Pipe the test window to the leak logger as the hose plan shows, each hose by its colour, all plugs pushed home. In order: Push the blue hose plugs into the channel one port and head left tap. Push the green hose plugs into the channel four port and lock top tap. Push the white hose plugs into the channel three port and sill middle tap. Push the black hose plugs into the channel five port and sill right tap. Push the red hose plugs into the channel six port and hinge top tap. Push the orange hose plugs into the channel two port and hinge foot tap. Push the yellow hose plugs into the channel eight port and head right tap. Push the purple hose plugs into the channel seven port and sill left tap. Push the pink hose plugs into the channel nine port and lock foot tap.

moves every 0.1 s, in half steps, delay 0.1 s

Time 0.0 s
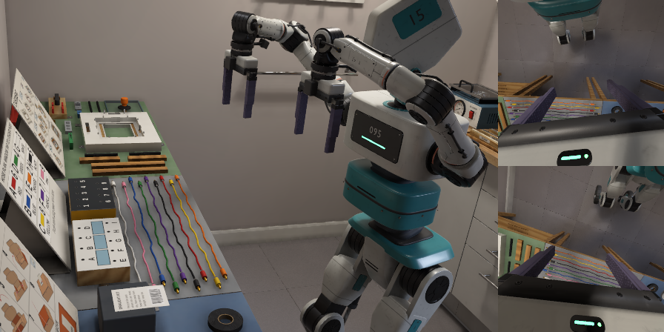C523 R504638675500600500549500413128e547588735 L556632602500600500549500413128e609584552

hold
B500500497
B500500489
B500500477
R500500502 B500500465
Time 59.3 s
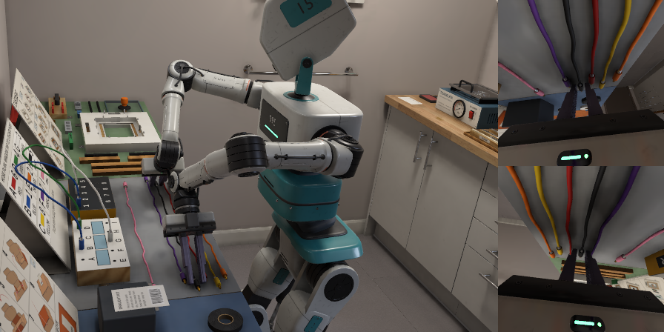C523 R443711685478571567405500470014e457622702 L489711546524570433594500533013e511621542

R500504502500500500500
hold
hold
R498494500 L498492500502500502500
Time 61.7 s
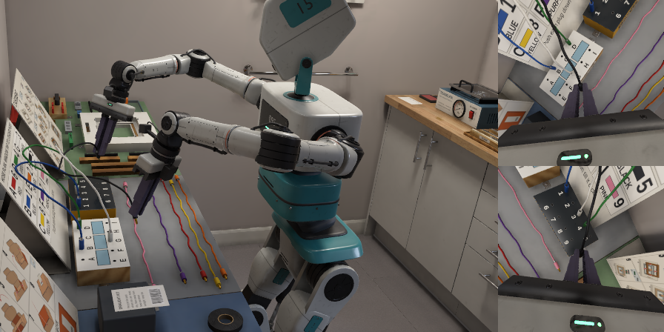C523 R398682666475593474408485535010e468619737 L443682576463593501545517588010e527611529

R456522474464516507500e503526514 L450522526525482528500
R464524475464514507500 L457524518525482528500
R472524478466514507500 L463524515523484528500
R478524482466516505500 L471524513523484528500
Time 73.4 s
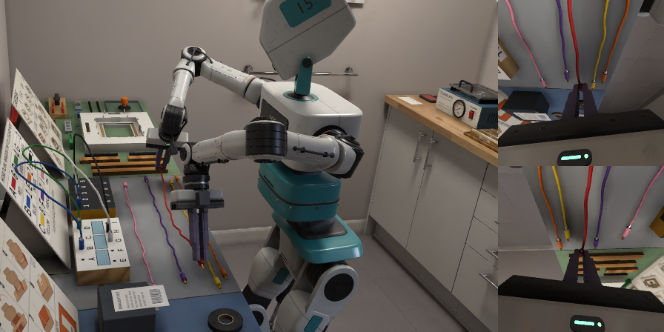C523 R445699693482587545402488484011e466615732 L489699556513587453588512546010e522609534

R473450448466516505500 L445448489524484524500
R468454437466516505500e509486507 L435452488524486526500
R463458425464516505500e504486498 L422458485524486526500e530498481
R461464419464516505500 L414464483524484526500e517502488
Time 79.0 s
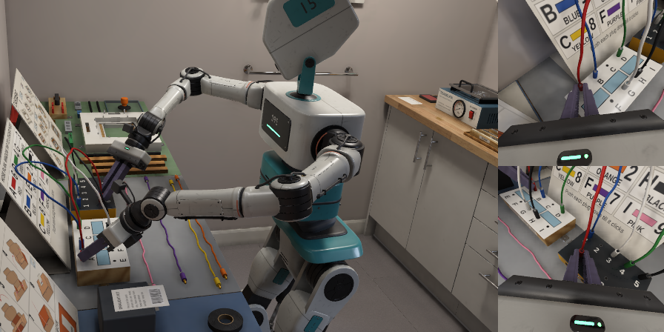C523 R411699627459570441418499557011e464635733 L418699548433571522532500595011e534635519

R500518504505502494500 L504520498499500494500
R498508502504502496500 L502508500500500496500
R498502502 L502502500500500498500
R498498502502500500500 L500498500e498492502
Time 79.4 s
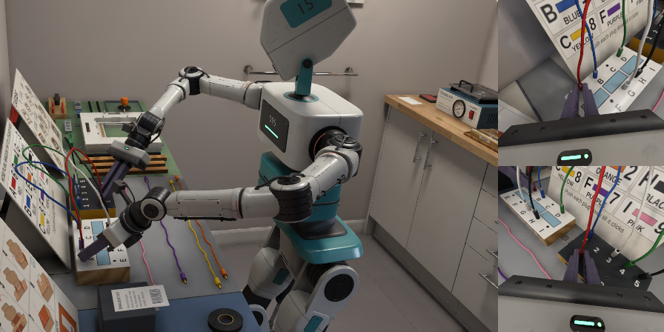C523 R411699627459570442418500557011e464634734 L418699548433571523532500595011e535635519

R498496502 Le498490502
hold
R498496500500502500500
hold
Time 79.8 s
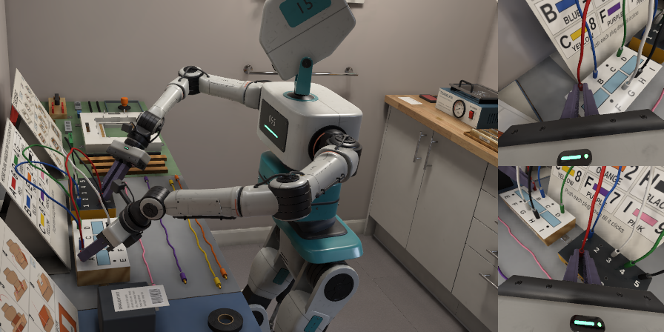C523 R411699627460571442418500557011e464633734 L418699548434571523532500595011e535633519

hold
R498496502500500502510 L500498500500500502510
R498496502500500502509 L500498500500500502509
hold
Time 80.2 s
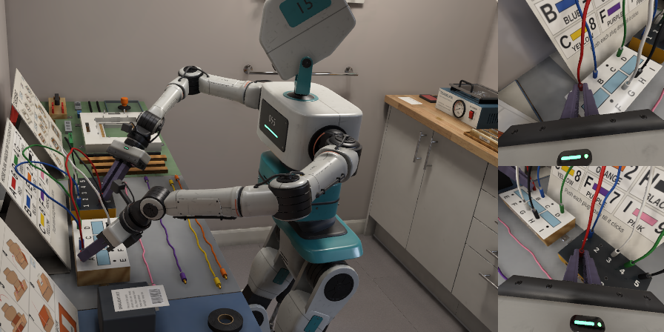C523 R411699627460571442418500557011e464633734 L419699548433571523532500595011e535633519

hold
hold
R502504500 L502502500
R502502500 L504500500
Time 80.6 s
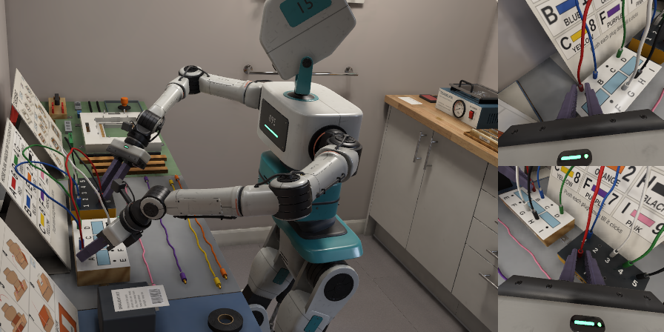C523 R411698627459571442418499557020e464633734 L418698548433571523532500595020e535633519

R507492507502498498500 L512490497498502496500
R511482515508496497500 L519482492495504492500
R514476521520492498500 L525474492487508487500
R516474525530488495500 L529470491478514480500
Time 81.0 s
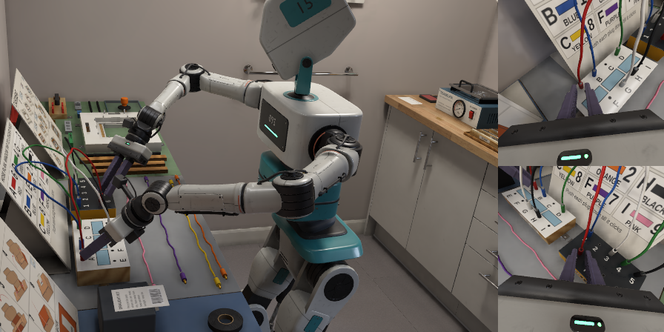C523 R413696629461574445417497555020e465631735 L421696547436574522534502594020e537632518

R523470530534484495500 L535464491476516474500
R527468536536484495500 L541460488476516474500
R532468543536484495500 L551456490474516474500
R535470551536484493500 L559454489474516474500
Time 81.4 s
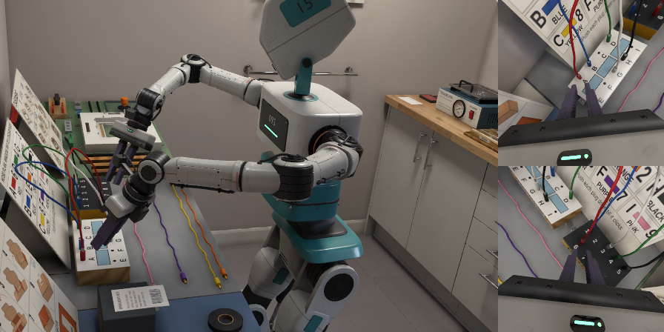C523 R418689636469587461411487544020e464623733 L430687545453587513546511588020e535623520

R541474561538484493500 L572454492474516474500
R546478570538484495500e512462505 L584458497476516474500e514454505
R551484578536484495500 L597466504476516474500e520454504
R556490585536484493500 L606476513473516472500
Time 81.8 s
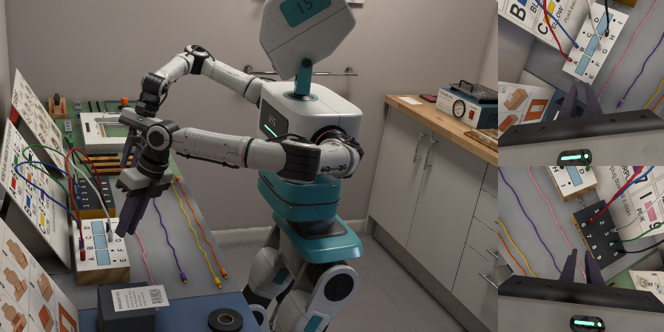C523 R427683650476596483406481527020e466615733 L446677544471596500559518579020e537613521

R556498589536484493500 L610492521473514472500
R556504589536486495500 L611506524476514474500
R558510587538486495500 L609520529476516474500
R556516585538484495500e511490511 L605528531475516472500e493480511
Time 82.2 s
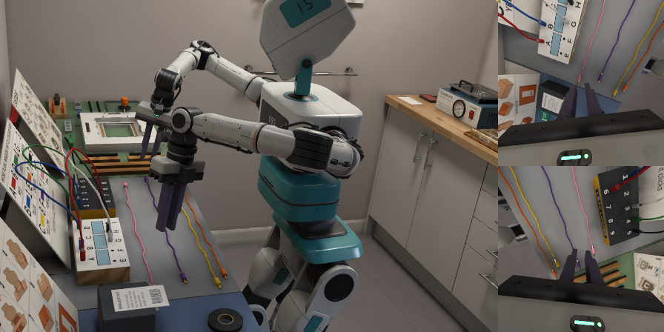C523 R439683670480598506403480511020e470612738 L470676548489598483571520567020e542607521

R551522582538484495500e507492507 L597538534475516472500
R547526576536486493500e500500498 L587544535475516472500
R542530567536486493500e493502491 L575548530475516472500
R537532559536484495500 L565548526476514474500
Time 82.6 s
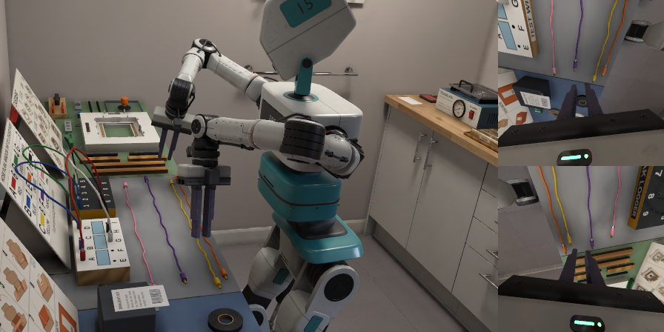C523 R450688687482594530402483494020e472610740 L491684555505593465583516554020e538603524

R532534547536484495500 L552548522476514474500
R525534538536486495500 L540546519476516474500
R519536528536486495500 L529544514476516474500
R514536519536484493500 L521542510476514476500
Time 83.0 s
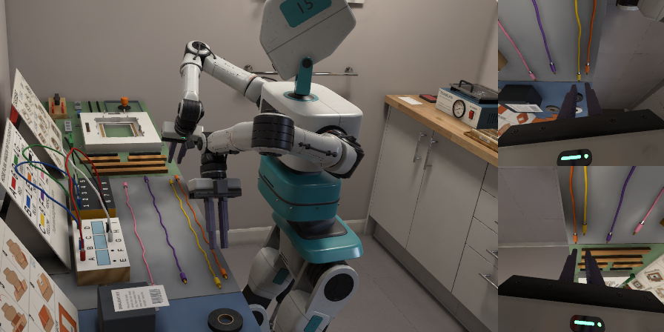C523 R457695697480583553403490478020e467612733 L501694560517582446591508541020e523605535

R509534511530486495500 L513540507480512480500
R505530506522490496500 L506534503484512483500
R502518502512494499500 L504520502491506491500
R500506500504498500500
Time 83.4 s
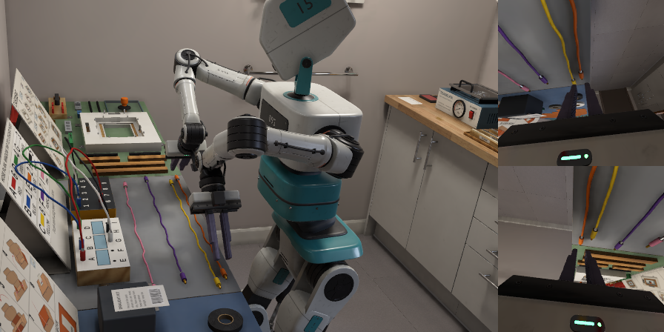C523 R458702699477571566405499468020e461616719 L504702561523571433595500532020e510612547

hold
hold
R504520502500500498500 L502518500502502500500
R506540503500502498500 L506538499502504500500
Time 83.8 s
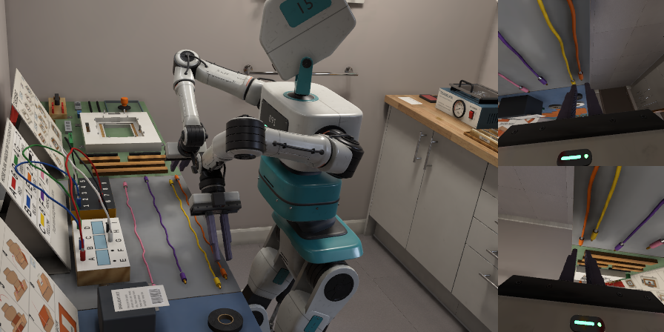C523 R459703699477571567405499468020e460617718 L504703561523570433595500532020e509613548

R502544502 L504544500
R500536502 L500538500
R502522500 L500522500
R500508500
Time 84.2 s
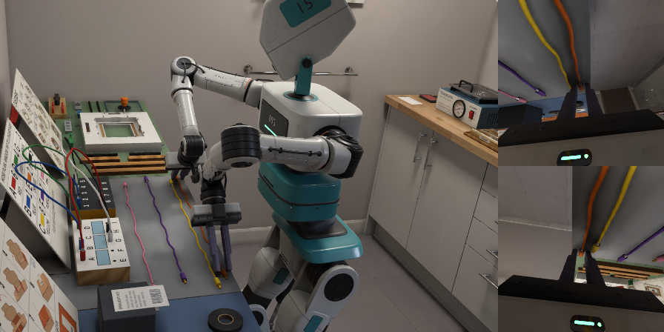C523 R459711700478571567405500469020e459622716 L505711561522571433595500531020e507618548

hold
R500504500498500498480 L500502500502500500480
hold
hold
hold
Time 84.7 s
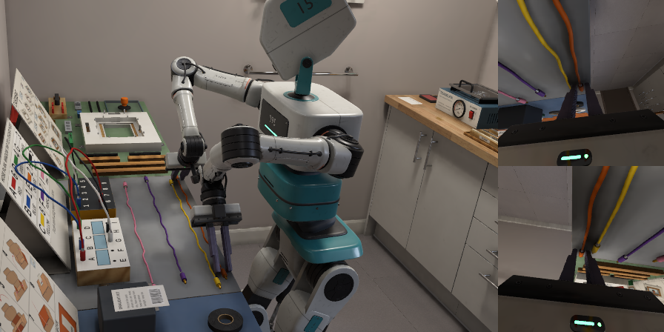C523 R459711700478571567405500469020e459622716 L505711561522571433595500530020e507619548

hold
hold
hold
hold
R500490500496502500500e505484508 L500492500502496504500
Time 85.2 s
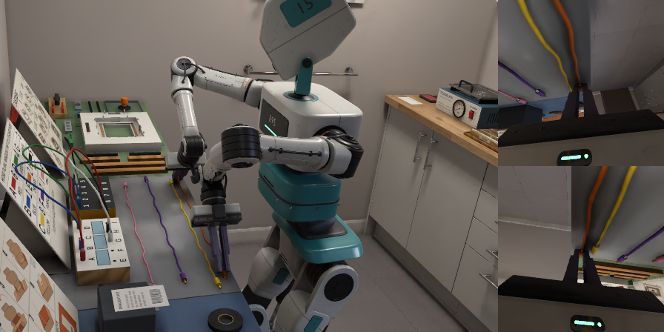C523 R459711700478571567405500469011e459622716 L505711561522571433595500530010e507619548

R498474498488504501500 L498480500507494507500
R495460494478508502500 L498468498513488515500
R491458491472514504500 L496464498518482523500e548456452
R485456485468516505500 L492462497520480526500
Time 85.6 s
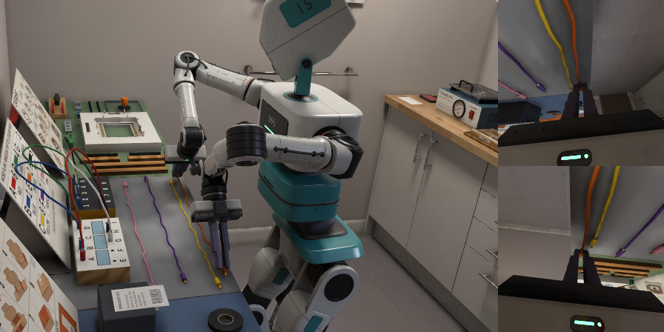C523 R459706699479577561404496472011e462617723 L504707561520576438593504535010e512615543

R480454478468514505500 L486460497520482526500
R473452468468514505500 L480456496520482526500
R462452461468516505500 L473452492520480526500
R454454452466516505500 L463450491520480526500
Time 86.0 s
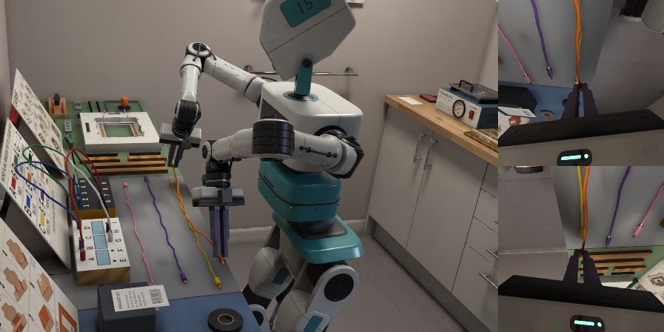C523 R454696694482589543402488485011e469613737 L501698560511588453585516550010e525607532

R447456442466514505500 L453452490520482526500
R440462435468514505500 L443454489520482526500
R433466428468514507500e495492488 L435458486520480526500
R429472422466514507500e490494481 L426466484520480526500
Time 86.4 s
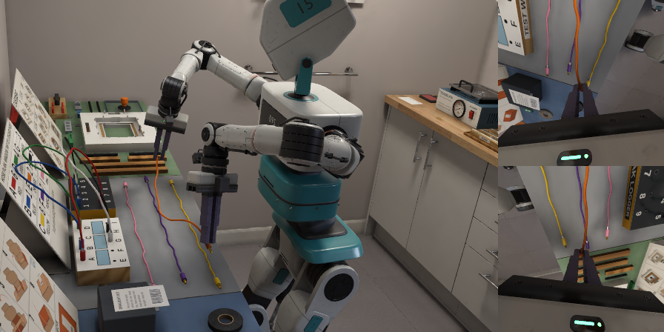C523 R443686682484596521401483501011e471612740 L491687558498595469573523565010e539605523

R425478418466514507500e486500477 L420472485521482528500
R425486418466516505500e484506473 L416482485521482528500
R424492416466516505500e481512472 L414490485521482528500
R427498418466514507500e482516473 L416496485521482528500
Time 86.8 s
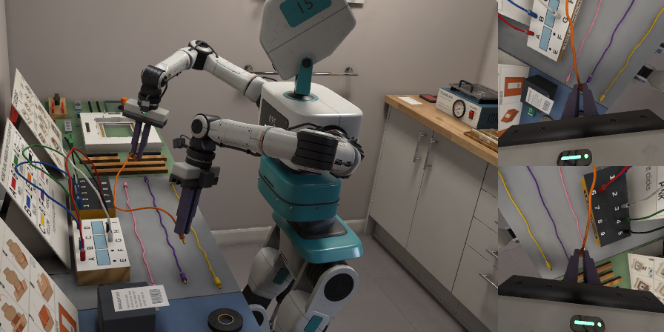C523 R427681664481598499403482517011e468611734 L474681555482597483557524579010e544607519

R429504420466514507500e482520473 L421502487521480528500
R435510425464514507500e484526481 L425510488521480528500
R440514431464516507500 L431514492521482528500
R446518438466516507500 L439518493521482528500
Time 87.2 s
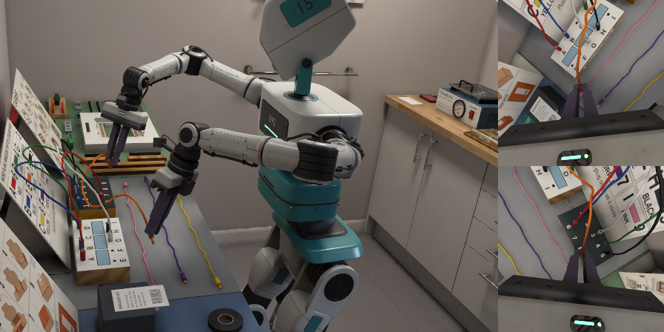C523 R411681647476594477406484532011e464615728 L456682551464593494540521589010e545612517

R453522446466514507500 L447522495521482528500
R460526453466514507500 L455524496521480528500
R466526461466516505500 L464524497520480526500e515528489
R473526466466516505500 L470522499520482526500e519526488
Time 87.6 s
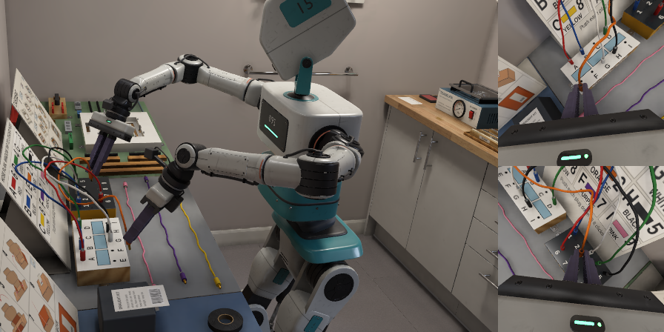C523 R401686635469585457411490545011e462623727 L444686550446584501522513597010e547619515

R479526472468514505500 L476522500520482526500
R484526475476510504500 L480520502516486521500
R486524481484506503500 L484518501509492513500
R493516491 L490512501
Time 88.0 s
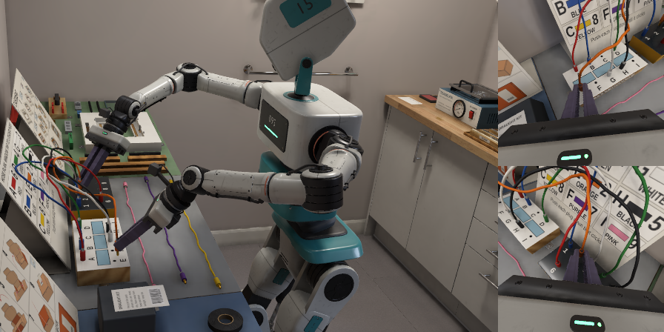C523 R395691628461573443417499556011e462630729 L439691550431572505508502600010e550625513

hold
hold
R500500500
hold
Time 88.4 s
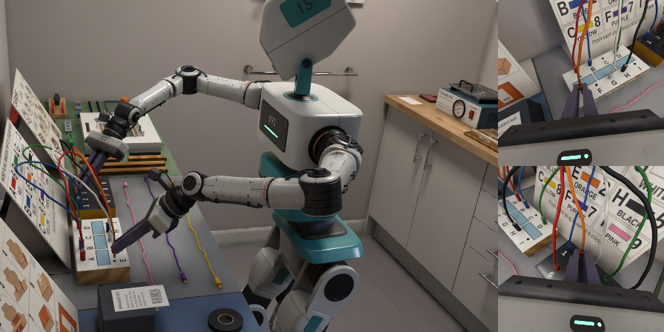C523 R395693627460570441418500557011e462632728 L437693550429571505507500600010e550627513

hold
hold
hold
hold
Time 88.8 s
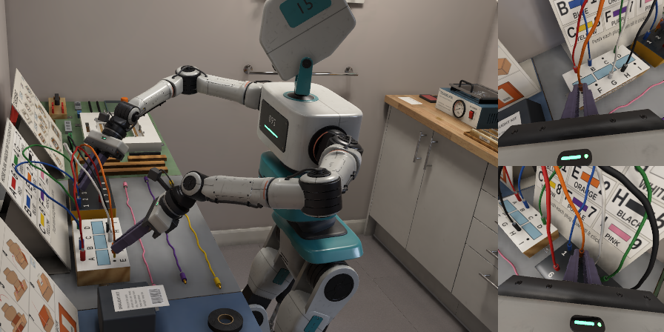C523 R394693627460571442418500557011e462632728 L437693550429571505507501600010e550627513

hold
hold
hold
hold
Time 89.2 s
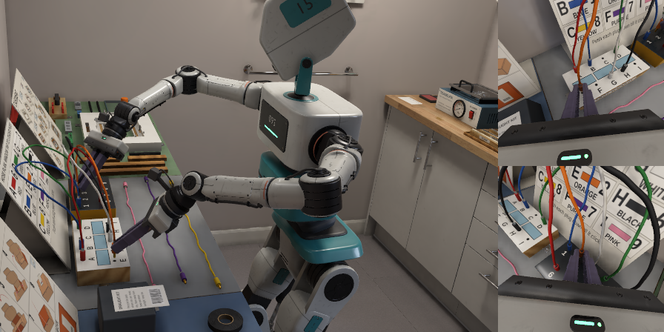C523 R394693627460571442418500557011e462632728 L437693550429571505507501600010e550627513

hold
R500504500 L500504500
R500508500 L500508500502500500500
R500514500 L502514500
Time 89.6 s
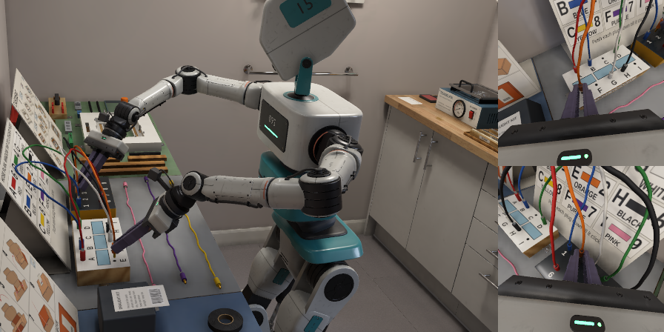C523 R394693627460571442418500557011e462632728 L437693550429571505507501600010e549627513

R500520500 L502518498
R500524500502502498500 L502524498500498498500
R500528502504502498500 L502528500500498496500
R502530504504500498500 L504530500499500494500
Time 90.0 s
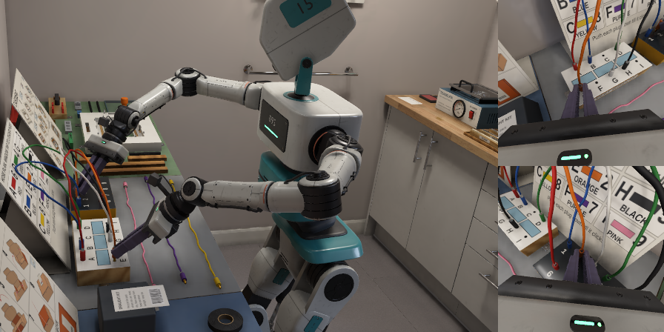C523 R394697627460571442418500557011e461633728 L438696550429571505507500600010e549629513

R502530504506500495500e497502490 L504530500
R502526504e497498492
Re497500490 L504526500501500492500
hold
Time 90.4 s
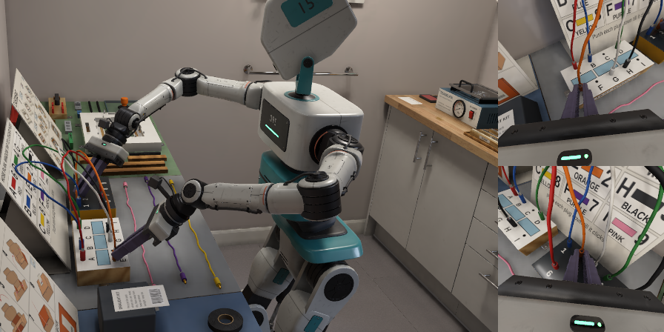C523 R394698627459571442418500557011e461633727 L438697550429570505507500600010e549629513

hold
R503540506505500494500 L506540499499500492500
R505554508507500493500 L508552499499500488500
R505562508511500491500 L510562499501500486500e479504508
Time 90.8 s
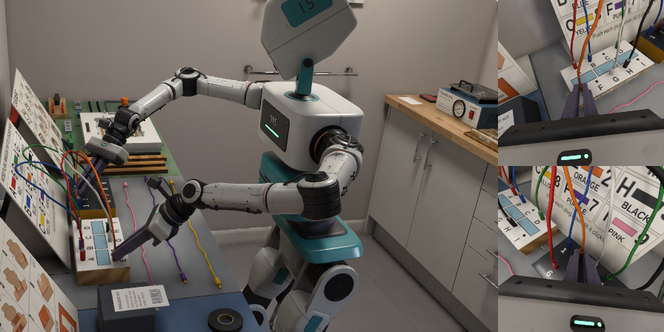C523 R394698627460571442418500557011e461633727 L438698550429571505507500600010e549630513

R505568510513500489500 L512566499501498484500
R507572509 L512570499500498482500
R507574509515500489500 L512572499
L512572499500500480500
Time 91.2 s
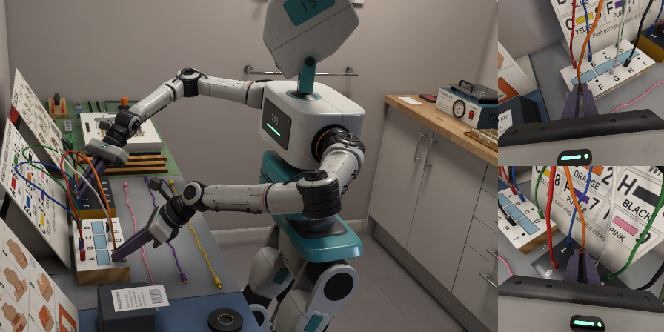C523 R394699627459570442418500557011e461634726 L438699550429570504507501600010e547629513

hold
hold
L510562499501500488500
L508554499501500494500
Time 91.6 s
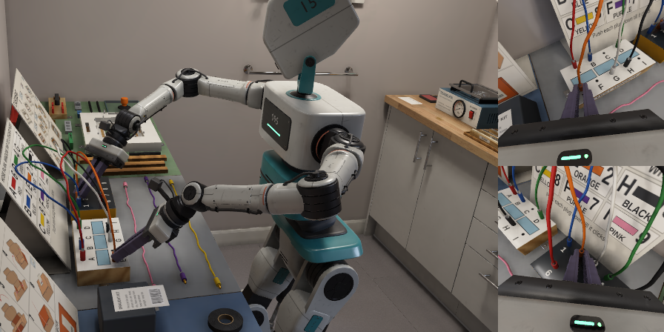C523 R394699627459570442418499557011e461634726 L438699550429570504507500600010e548630513

L508552499500500480500
L510552499499500466500
L510558499
L512566499501498488500
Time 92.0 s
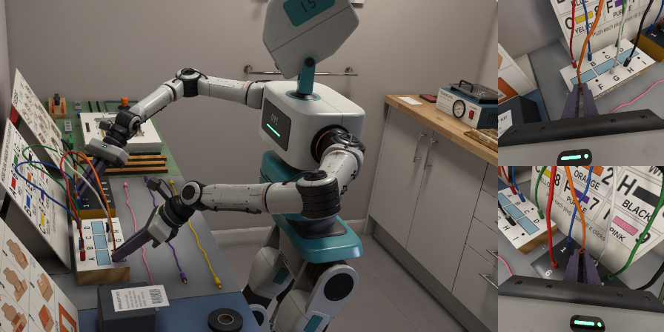C523 R394699627459570442418499557011e461634726 L438699550431573505507500600010e546628514

L512572499
R507574509 L514578499500500482500
hold
hold
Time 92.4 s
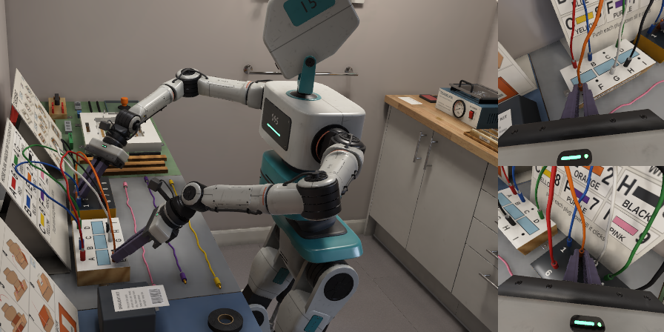C523 R394699627459570442418499557011e461634726 L438699550429570505507500600010e547630513

R505552506511500489500 L510554499501500484500e488500505
R502532504507500491500 L506530499501500490500e496492502
R502518502505500494500 L504518500501500494500
R500508502504500496500 L502506500502500496500
